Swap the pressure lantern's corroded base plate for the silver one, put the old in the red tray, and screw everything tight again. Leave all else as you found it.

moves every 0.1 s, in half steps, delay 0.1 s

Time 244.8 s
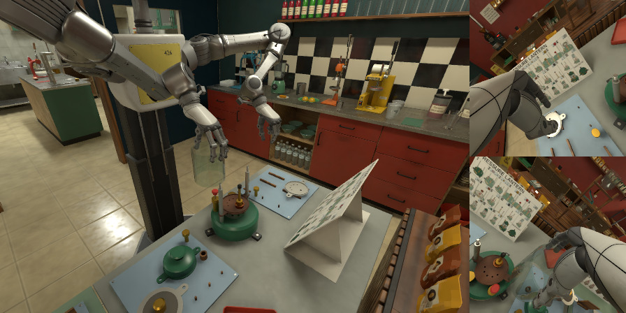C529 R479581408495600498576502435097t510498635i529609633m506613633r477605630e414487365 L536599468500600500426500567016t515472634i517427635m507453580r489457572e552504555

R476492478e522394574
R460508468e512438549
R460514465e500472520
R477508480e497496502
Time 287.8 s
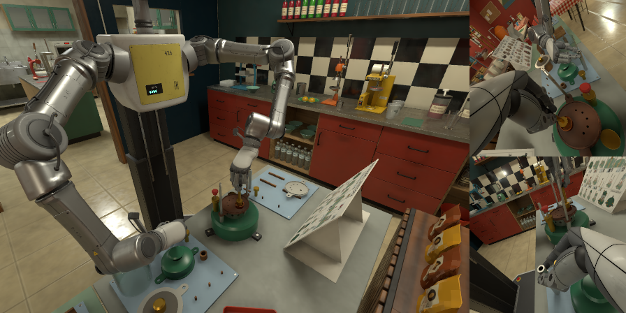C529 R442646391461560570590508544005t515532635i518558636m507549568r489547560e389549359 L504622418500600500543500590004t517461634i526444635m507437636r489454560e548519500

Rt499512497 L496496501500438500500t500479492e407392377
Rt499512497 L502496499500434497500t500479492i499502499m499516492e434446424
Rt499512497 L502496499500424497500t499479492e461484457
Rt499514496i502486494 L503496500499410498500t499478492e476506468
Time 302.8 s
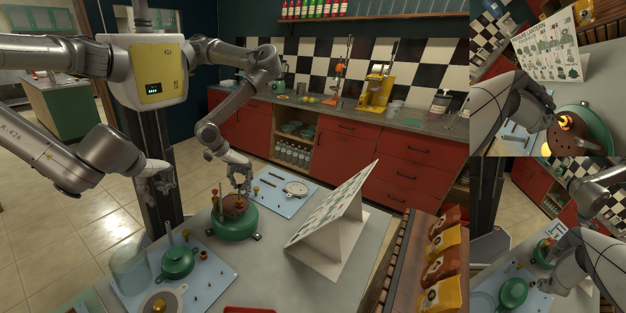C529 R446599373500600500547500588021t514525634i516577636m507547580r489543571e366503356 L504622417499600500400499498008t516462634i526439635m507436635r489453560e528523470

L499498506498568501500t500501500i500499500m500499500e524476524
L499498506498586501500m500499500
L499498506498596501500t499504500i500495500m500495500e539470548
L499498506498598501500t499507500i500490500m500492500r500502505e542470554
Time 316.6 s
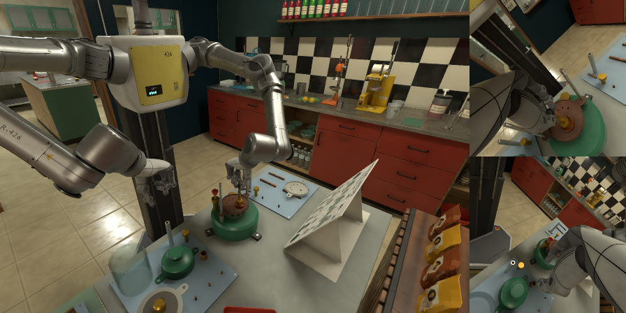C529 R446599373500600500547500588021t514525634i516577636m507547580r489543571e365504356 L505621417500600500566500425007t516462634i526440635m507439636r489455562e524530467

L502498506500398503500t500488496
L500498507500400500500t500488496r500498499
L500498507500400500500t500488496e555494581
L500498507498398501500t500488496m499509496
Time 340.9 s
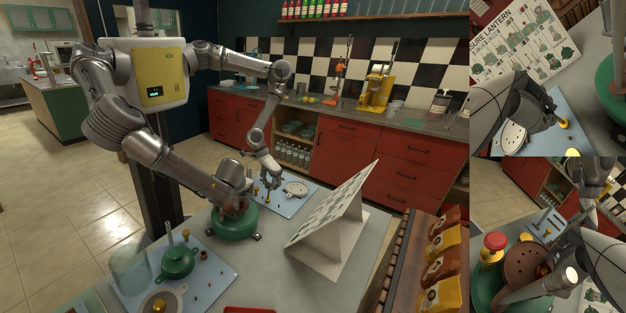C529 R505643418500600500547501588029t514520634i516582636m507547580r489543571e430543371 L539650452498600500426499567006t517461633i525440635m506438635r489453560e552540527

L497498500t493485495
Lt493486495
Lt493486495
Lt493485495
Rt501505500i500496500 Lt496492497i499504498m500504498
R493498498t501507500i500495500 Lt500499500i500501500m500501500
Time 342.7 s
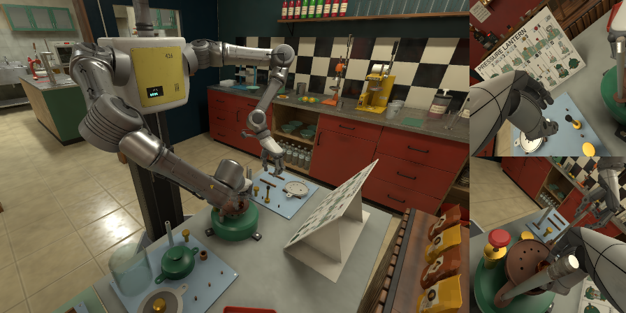C529 R504643417500600500547500588015t515529634i517574635m507547576r489543567e429543370 L540629458499600500429500570034t514474634i526425635m506425635r489456569e555523537

R497488502t501513497m500500497r500501497 L511426573501514502500e483442606
R497468500t501513497m500500497r500501497 L511430570501514502500e475440595
R497444500t501513497m500500497r500501497 L508440559501510502500
R497422500t501513497m500500497 L503456540500506500500
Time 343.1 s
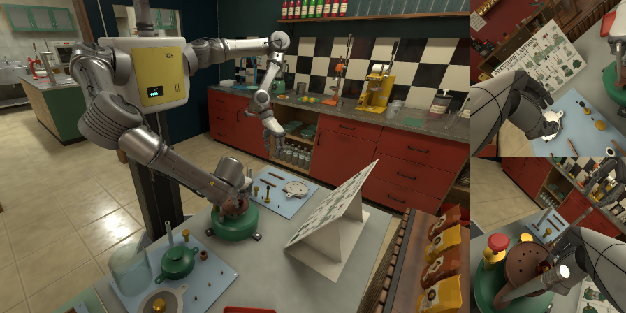C529 R504640417500600499547501588015t515529634i517573635m507547572r489544563e429541370 L543613474499600500436500577033t515474634i526425635m507425635r489456571e551510561

R497412500t501513497m500501497r500501498 L501474524500504500500
R497410500t501513497 L499488511
R498410501t501513497r500502499
R499408498t501513497
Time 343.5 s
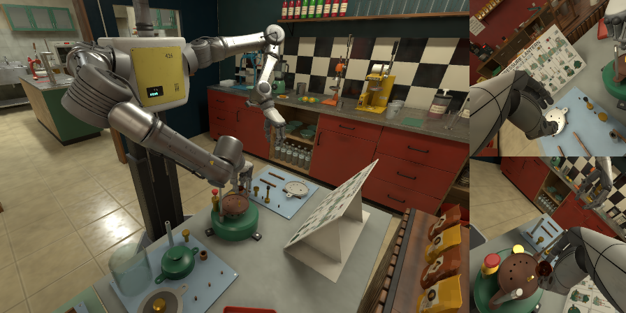C529 R504622417500600499547501588016t515529634i517573635m507548568r489545561e428526367 L543607480499600499439500579033t515474634i526425635m507425635r489456571e548505570

R492424486t501513497
R481460462t501513497
R471500439t501513497
R466536423t501513497
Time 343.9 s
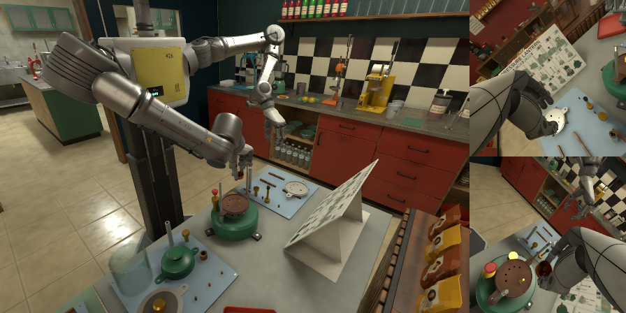C529 R503607413500600499547501588016t515529634i517573635m507548568r489547560e424514364 L544607480499600500439499579033t515474634i526425635m507425635r489456571e548505570

R465558418t501513497
R465566421t501513497
R467568427t501513497
R469574430t501513497
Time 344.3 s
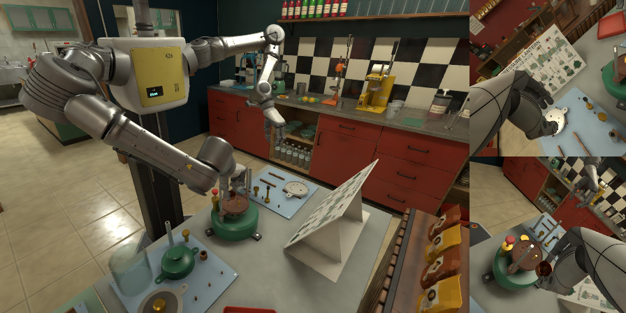C529 R496618396500600500547500588016t515529634i517573635m507548568r489547560e414524360 L543607480499600500439499579033t515474634i526425635m507425635r489456571e548505570

R469578433t501513497
R469580433t501513497
R470578435t501513497
R470578435t501513497
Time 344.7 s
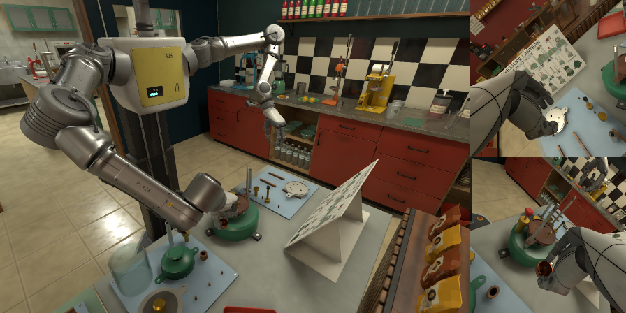C529 R489636381500600500547500588016t515529634i517573635m507548568r489547560e410538360 L543607480499600500439500579033t515474634i526425635m507425635r489456571e548505570

R474584444t501513497
R482590461t501513497
R490586477t501513497
R494572492t501513497
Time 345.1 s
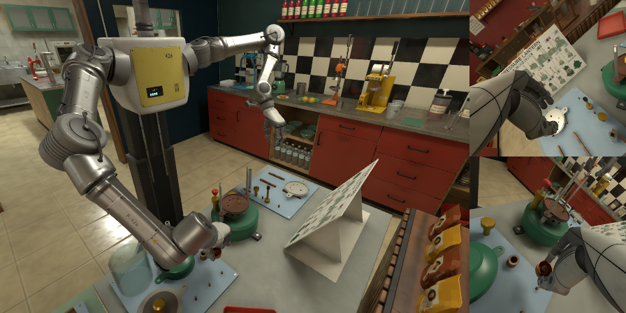C529 R484655368500600501547500588016t515529634i517573635m507548568r489547560e410554365 L543607480499600500439499579033t515474634i526425635m507425635r489456571e548505570

R498552501t501513497
R500532503t501513497
R500518503t501513497
Rt501513497
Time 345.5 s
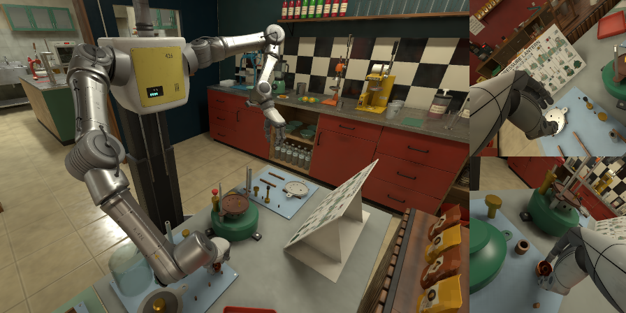C529 R484667367500600500547500588016t515529634i517573635m507548568r489547560e413566372 L543607480499600500439499579033t515474634i526425635m507425635r489456571e548505570

Rt501513497
R497496500498500501500t501513497
Rt501513497
Rt501513497
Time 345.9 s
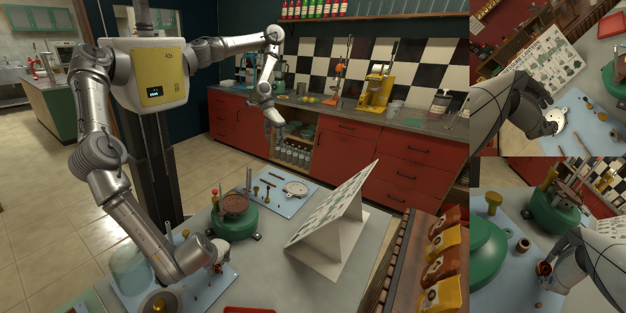C529 R484668367499600499547501588016t515529634i517573635m507548568r489547560e414566372 L543607480499600500439499579033t515474634i526425635m507425635r489456571e548505570

Rt501513497
Rt501513497
R497496502t501513497
Rt501513497
Rt501513497
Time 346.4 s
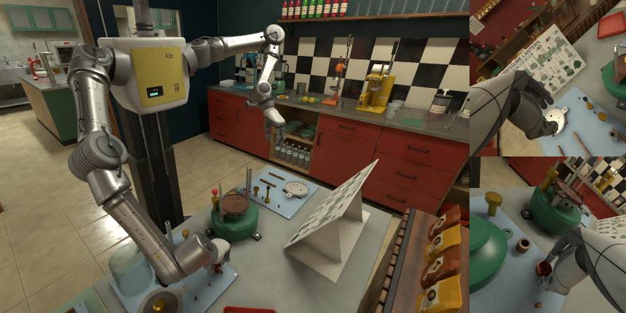C529 R484668367499600499547501588016t515529634i517573635m507548568r489547560e414566372 L543607480499600500439499579033t515474634i526425635m507425635r489456571e548505570

Rt501513497
Rt501513497
Rt501513497
Rt501513497 Lt499503500i499496501m499503498
Rt501513497 Lt497514502i497484503m498517487
Rt501513497 Lt496526501i496472501m499528466
Rt501513497 Lt495531499i494470498m500524456
Rt501513497 Lt496524497i493479496m501509464
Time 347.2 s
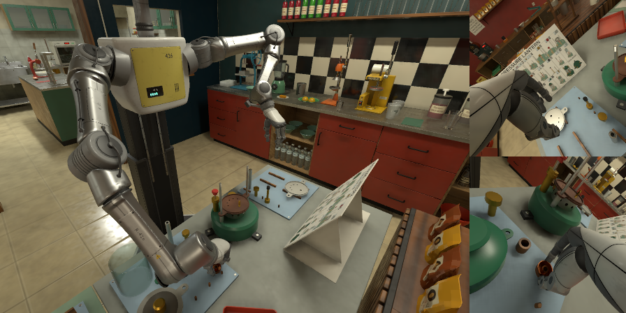C529 R484668367499600499547501588016t515529634i517573635m507548568r489547560e414566372 L543607480499600500439499579045t512487636i523408638m505443620r489456571e548505570

Rt501513497 Lm501501478
Rt501513497
Rt501513497
Rt501513497
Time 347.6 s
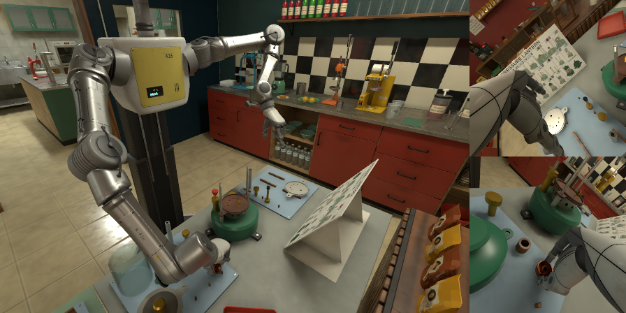C529 R484668367499600499547501588016t515529634i517573635m507548568r489547560e414566372 L543607480499600500439499579074t509510633i516388634m507453582r489456571e548505570

Rt501513497
Rt501513497
Rt501513497
Rt501513497
Rt501513497
Rt501513497
Rt501513497
Rt501514497
Rt501514497
Rt501513497
Rt501513496
Rt501513496
Rt501513496
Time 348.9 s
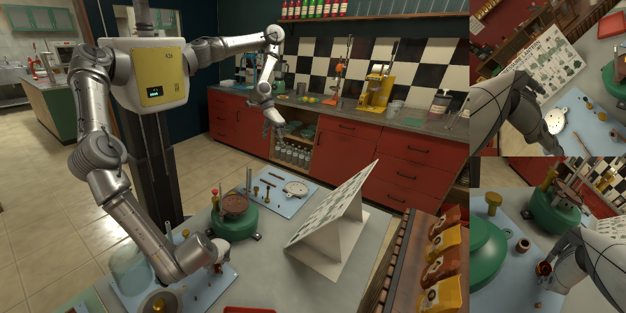C529 R484668367499600499547501588016t515529634i517574635m507548568r489547560e414566372 L543607480499600500439499579074t509510633i516388634m507453581r489456571e548505570

Rt501513497
Rt501513497
Rt501513497
Rt501513497
Rt501513497
Rt501513497
Rt501513497
Rt501513497
Rt501513497
Rt501513497
Rt501513497
Rt501513497
Rt501513497
Rt501513497
Rt501513497
Rt501511498i501489498 L497500500t501496501i500505502
Rt500505499i500495499 L493508490496500505500t501493501i500509501
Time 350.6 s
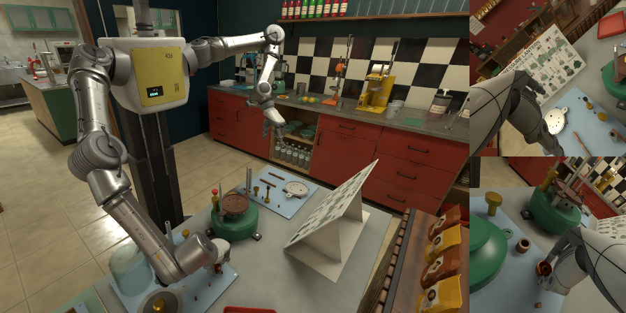C529 R484668367499600499547501588016t515529634i517573635m507548568r489547560e414566372 L543607480499600500439499579074t509510633i516388634m507453581r489456571e548505570

Rt500499500i500501500 L484518479490498513500t502490501i500512501
L473534462482494519500t502490500i500511500
Rt500499500 L465548448475492527500t502490500i500510500
Rt500499500i500501500 L457560435467490536500t502490500i500510500
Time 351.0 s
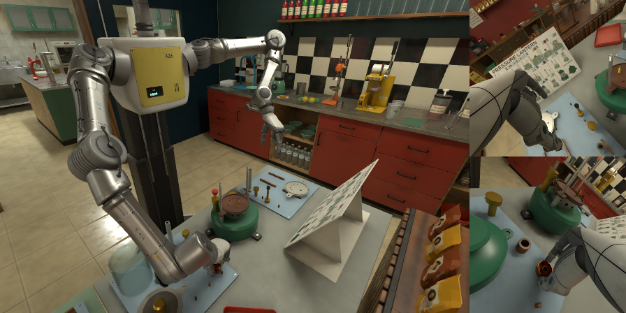C529 R484668367499600499547501588018t515528634i516575635m507548568r489547560e414566372 L539613473487599490437500577055t511498634i516402635m507453581r489456571e549510568

R498494501t499498500i500502500 L451568427462490539500t502490500i500511500e501630492
R497480502t499493500i500506500m500499502r500499502 L447572425461490541500t502489500i500511500e485658497
R497460502t499493500i500506500m500499506r500498505 L447572425461488541500t502490500i500510500e463678508
R492436503500506500500m500498508r500499506 L452566434464488535500t502491500i500505500
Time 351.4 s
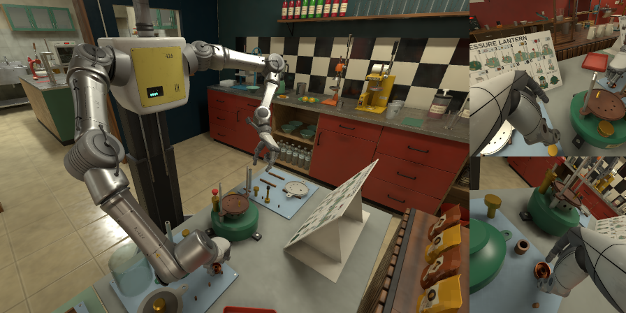C529 R484666367499600499547501588024t514523634i516579635m507548569r489546561e413564371 L528627455461585464431500573035t513486634i516415636m507453581r489456571e549537566

R487414503500514500500m500499508r500499506 L458558446468490530500t500502500
R468408504502536499500t500499500m499500506r500499505e428412447 L469542460476492524500t500498500i501506499m500500498r500500499
R451412508502562499500r500498504 L480528475484494515500t500502500i500502500m500500499r500501500
R442414510502574499500r500499503 L487512487490496507500t501496500
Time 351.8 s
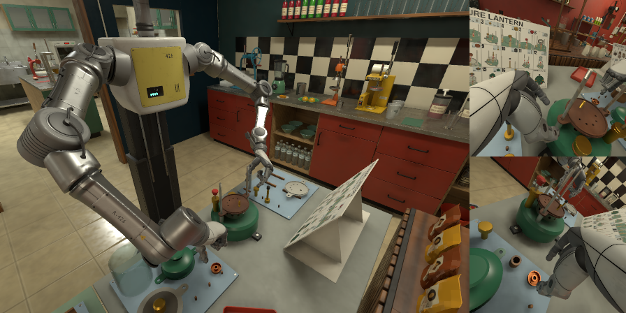C529 R480648368499600498564502577028t514520634i516582635m507546579r489544569e402548360 L520638443448566446427498569029t513482634i517422635m507453580r489456571e536570568

R442416510502576499500m500500501 L495504496i499501500m500500501r500500501
R445416510503576498500 Lt500492499i500507499m500500499r500499498
R445418510502576499500 Lt500499500i500499500m500500501r500499500
R446418511502576499500 Lt500499500
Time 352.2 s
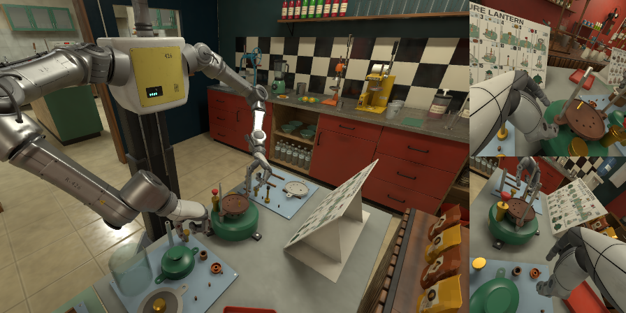C529 R467630370499600499596501528029t514520634i516582635m507546580r489543571e381525354 L519639442447564444427499568022t514477634i517425635m507453579r489456570e531577569

R447416510502576499500e483386511 Lt500502500
R446418509500576500500e467414513 Lt500501500
R442422507498574501500e444448513
R445432507498566501500e440476511 L496498501
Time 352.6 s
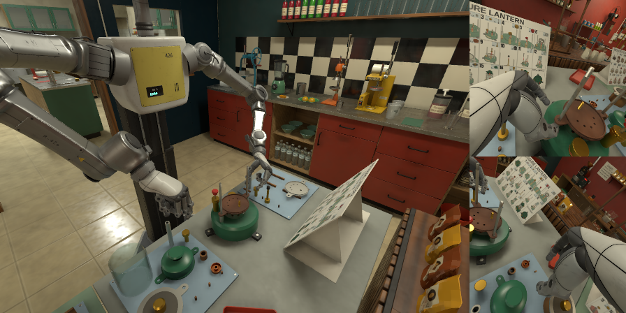C529 R456611372501600500595499470029t514520634i516582635m507547580r489543571e374501356 L519639442447563444427499568025t514478634i517420635m507453580r489456571e531577569

R455440507500556503500e452494509
R468456507500542503500e466504506
R481472505497528502500e480508500
R491486502497514502500e494508499
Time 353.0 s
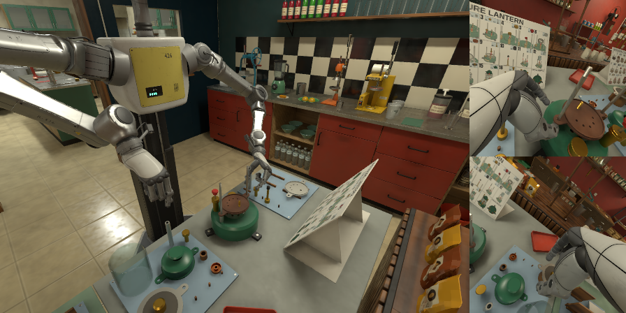C529 R447599373501600500577500436029t514520634i516582635m507547580r489543571e361499358 L518639442447564444426499568025t514478634i517420635m507453580r489456571e531577569

hold
hold
hold
hold
hold
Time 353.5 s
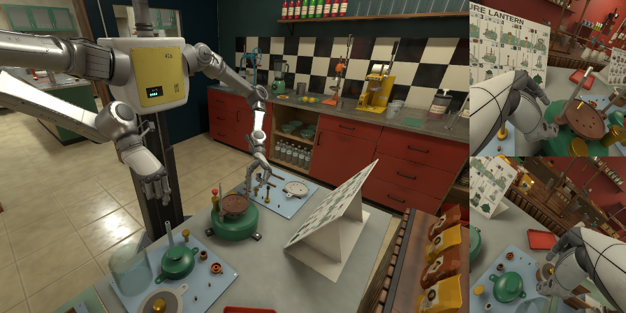C529 R446599373500600499574500433029t514520634i516582635m507547580r489543571e360500358 L519639442447564444426499568025t514478634i517420635m507453580r489456571e531577569

R500498503 L500498503
hold
R500500503
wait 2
R498498501
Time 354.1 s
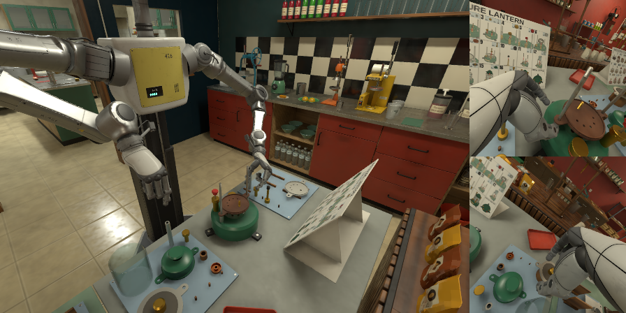C529 R446599373500600499574500433029t514520634i516582635m507547580r489543571e360500358 L519639442447564444426499568025t514478634i517420635m507453580r489456571e531577569

Rt499495500i500507499m500501503r500500501
Rt496478501i501526496m499508518r499501512
Rt494458494i505541489m498539539r498519537
Rt494452484i507545482m499574535r496564548
Rt496462479i507535480m501584513r499591527
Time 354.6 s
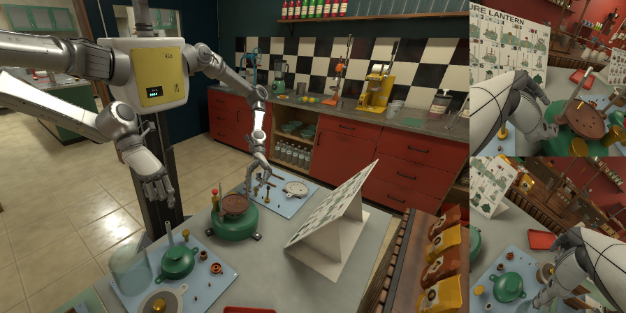C529 R446599373500600499574500433085t509489633i519615629m505567611r488551598e360500358 L519639442447564444426499568025t514478634i517420635m507453580r489456571e531577569

Ri504520486r502574503
Ri502509493m501528490
Rt500498498r502516490
R500498503t500500501i500500501m500501501r500503499
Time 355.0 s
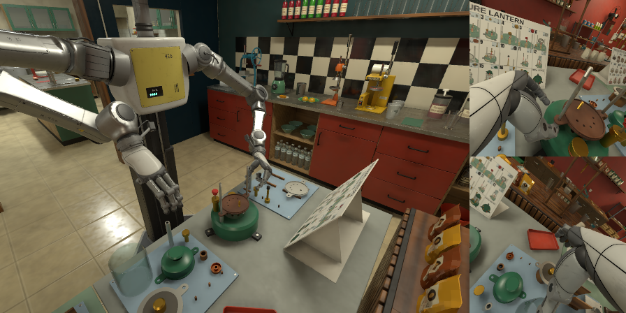C529 R446599373500600499575500433104t506461615i525642612m506641613r489635613e360500358 L519639442447564444426499568025t514478634i517420635m507453580r489456571e531577569

R511500514t500504502i500496504m500495505r500498504
R528502529t501508505i500492508m500491509r500496504
R548506549501500502500t501508508i500495505m500495505r500496504
R563508565t500504505i500495505m500495505r500495504e610514486
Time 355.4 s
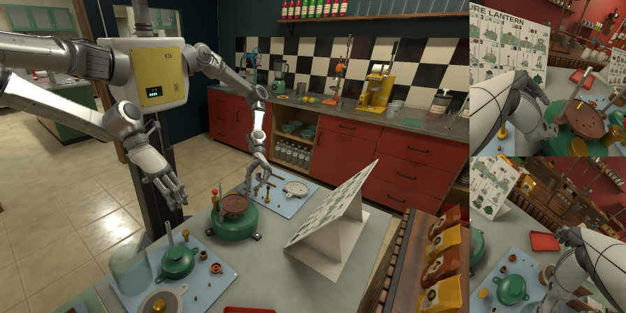C529 R451599377500600499574500433104t506466618i525637617m506636620r489636615e365501357 L519639442447564444426499568025t514478634i517420635m507453580r489456571e531577569

R573508575501500502500t500503504i500499501m500499501e628514492
R577506577501500502500t500504502i500497502m500497501e630516501
R574506577501500502500t500501501i500497502m500498501e628514512
R573506575t500501500e626514522
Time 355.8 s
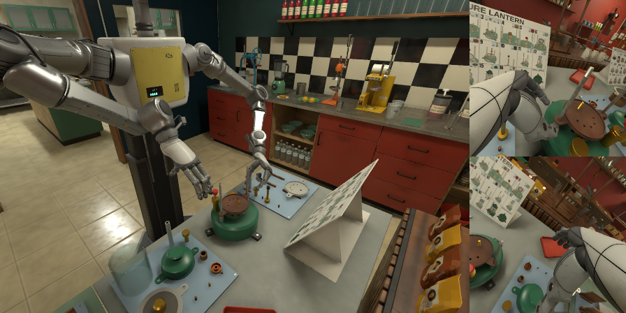C529 R467601393498600501574502433104t507471624i525634620m506632622r489632619e391505355 L519639442447564444426499568025t514478634i517420635m507453580r489456571e531577569

R574508577501500502500t499504502i500496502m500498501e622516530
R574508577t500498499i500500501m500499500e614518536
R573508575t499500500i500499500e605516541
R575508574503498500500t500496498i500501500m500501500e599514550 L498498501
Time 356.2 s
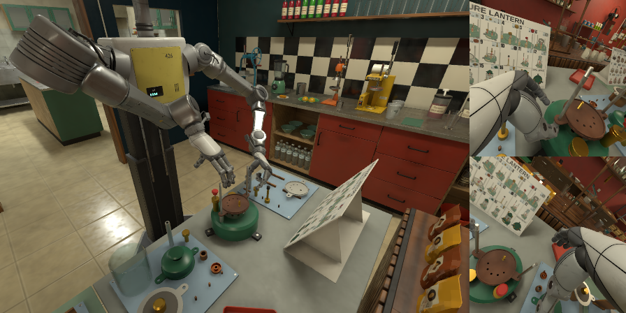C529 R484604409497600502574504433104t507472625i525631622m506631623r489631619e418508362 L519639442447564444426499568025t514478634i517420635m507453580r489456571e531577569

R571514572t500499499e592520553
R564524567t500499500e582532553
R541550544e557550537 Le496506498
R515578516502500499500e527568519
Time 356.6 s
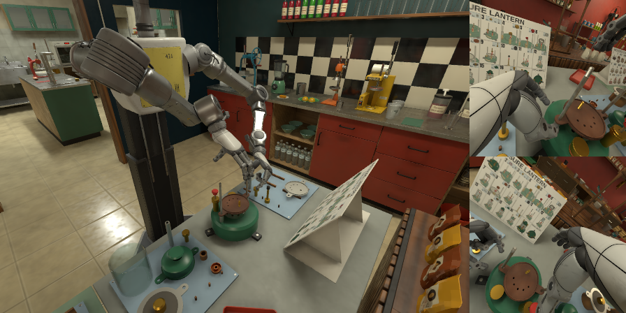C529 R500609425495600503574505433104t506470624i525631622m506632623r489631619e438512373 L519639443447564444426499568025t514478634i517420635m507453580r489456571e531577569

R497590500e509574508
R492590496
R495586496
R496586498e500572513
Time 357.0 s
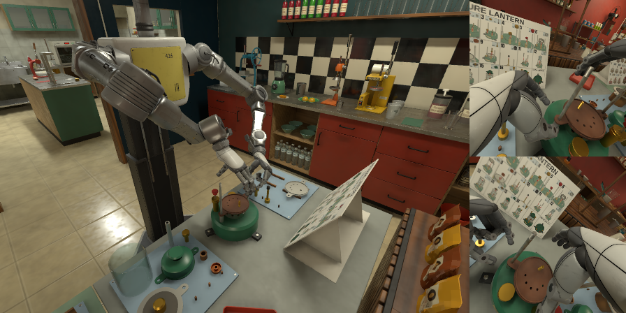C529 R500628425495600503574506433104t506470624i525631622m506632623r489631619e443527377 L519639442447564444426499568025t514478634i517420635m507453580r489456571e531578570

R494582499e501562514
R494574499
R495558496
R495538496
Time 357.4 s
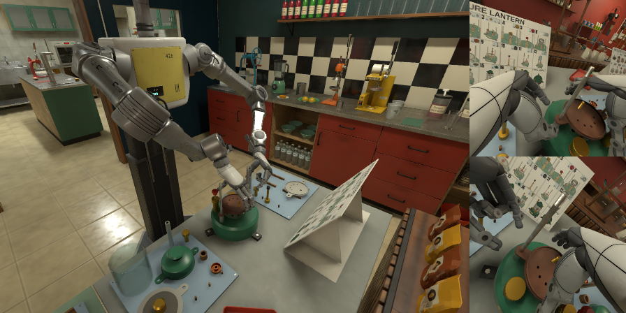C529 R500646426495600503574506433104t506470624i525631622m506632623r489631619e443542380 L519639443447564444426499568025t514478634i517420635m507453580r489456571e531578570

R495518496
R497504500
hold
hold
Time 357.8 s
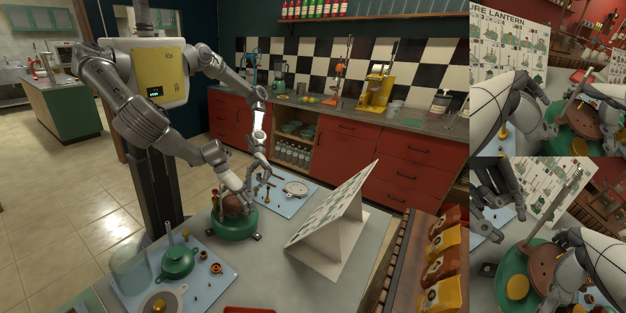C529 R500649425496600503574505433104t506470624i525631622m506632623r489631619e442546381 L519639443447564444426499568025t514478634i517420635m507453580r489456571e531578570

hold
hold
R496498498
R493498498
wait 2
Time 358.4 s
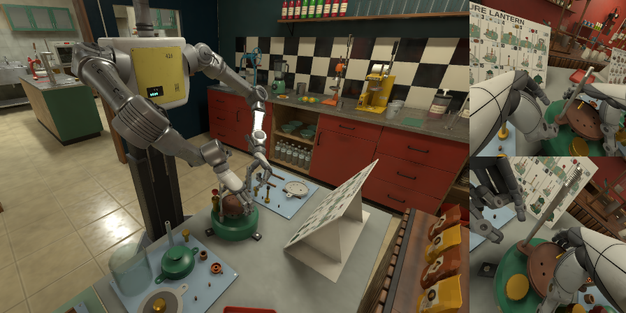C529 R500649425496600503574505433104t506470624i525631622m506632623r489631619e441546380 L519639443447564444426499568025t514478634i517420635m507453580r489456571e531578570

hold
Rt501507504i502498502m501498502r498498502
Rt501512506i503496503m501497502r499494503
Rt501508504i503494503m501496502r499494503
Rt502512505i503494503m502498502r499494502
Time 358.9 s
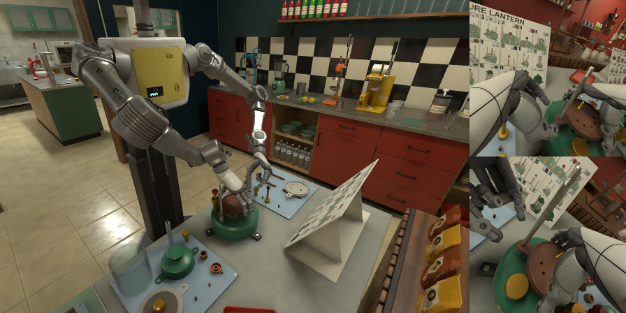C529 R500649425496600503574505433104t507478628i527629625m507629625r488628621e441546380 L519639443447564444426499568025t514478634i517420635m507453580r489456571e531578570

Rt502514505i503494503m501494502r497494502
Ri503494503m498494502r497494502
Rt502514504i503494502m496494502r497494502
Rt502515503i502494502m497494501r497494502
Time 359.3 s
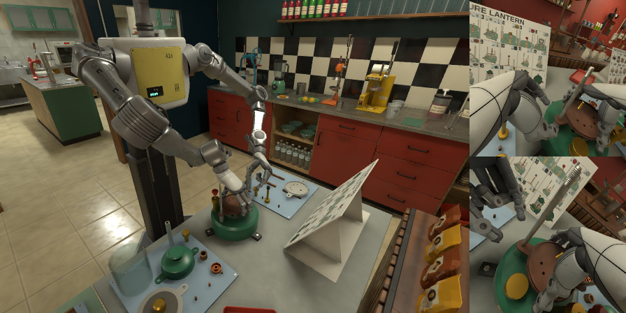C529 R500649425496600503574505433104t509493634i531620628m506623627r484620624e441546380 L519639443447564444426499568025t514478634i517420635m507453580r489456571e531578570

Rt502515503i501494502m498494501r497494502
Rt502515503i500494502m498494502r497494502
Rt502515502i499494502m497494501r497494502
Rr497494502
L496500498t500499500i500501500
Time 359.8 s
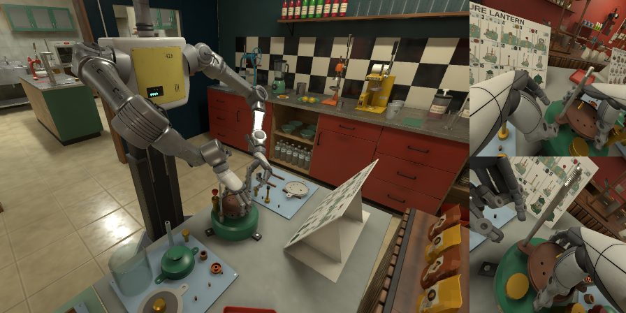C529 R500649425496600503575506434104t510496635i532616630m504621628r481619624e441546380 L519639443447564444426499568025t514478634i517420635m507453580r489456571e531578570

Rt502514502m500495501r498494502 L486510488500498497500t500496500i500504500m500500499
Rr498494502 L476518478t500499500i500501500m500500499
L472522474m500499500
L475524474500498497500m500500501
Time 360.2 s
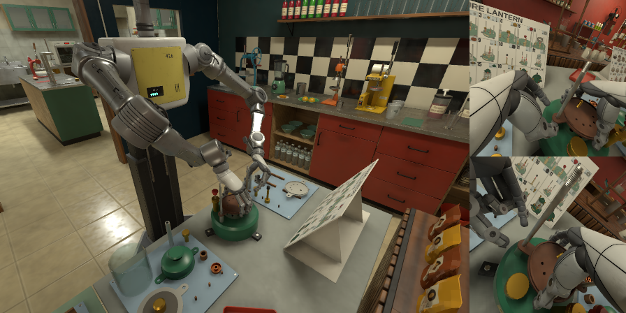C529 R500649425496600503575505434104t510497635i532616630m503621627r477617625e441546380 L517641440448564443426500567022t514476634i517423636m507453580r489456571e530580567

L477520480
L483514485
L488506491500500500500
hold
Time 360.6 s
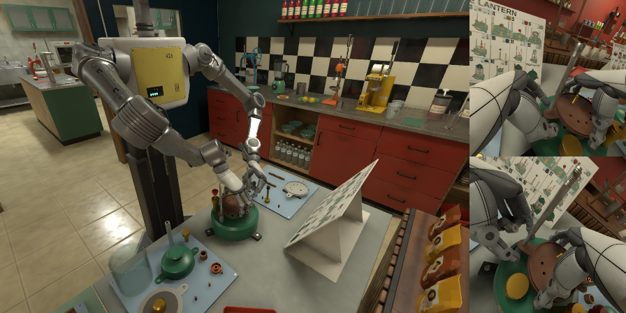C529 R500649425496600503575505434104t510497635i533616630m504621627r476616626e441546380 L513646435449565443425500567024t514477634i517421636m507453581r489456571e527586563

L497498500
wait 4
L496498498
hold
hold
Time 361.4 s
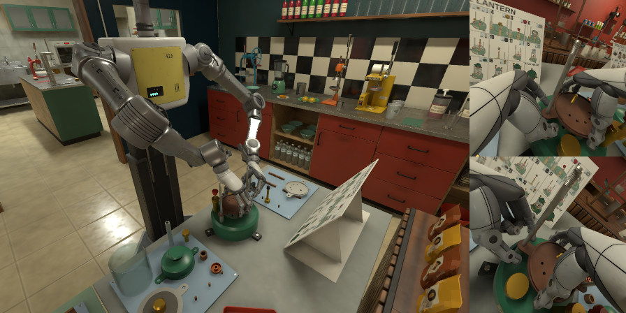C529 R500649425496600503575505434104t510497635i533616630m504621627r476616626e441546380 L512646435449564443425500567024t514477634i517421636m507453581r489456571e527586562

hold
Lt501497500i500504500
Lt501496500i500505500
Lt501496500i500505500
Lt501496500i500505500
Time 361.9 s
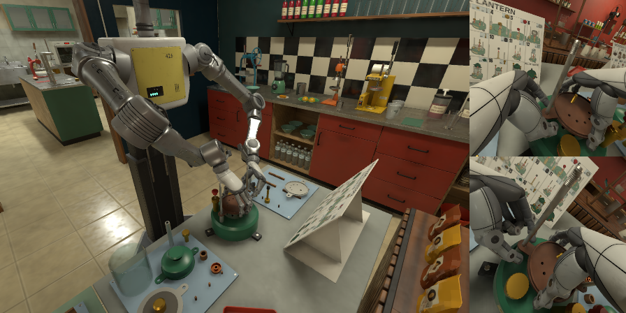C529 R500649425496600503575505434104t510497635i533616630m504621627r476616626e441546380 L512646435449565443425500567019t515474634i517425636m507453581r489456571e526586562

Li499505500
Lt501497501i500505500
Lt500497501i500506500
Lt501496500i501506500
